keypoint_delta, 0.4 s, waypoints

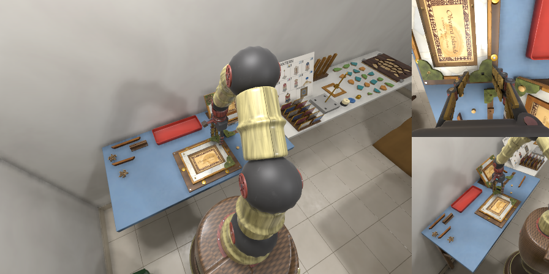R 68 831 585, 1 100 -1, -44 1 90, 60. Base. Camera 899, 0 81 58, 100 0 0

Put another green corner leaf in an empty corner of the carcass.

R498509500496500507504500491 B500500500
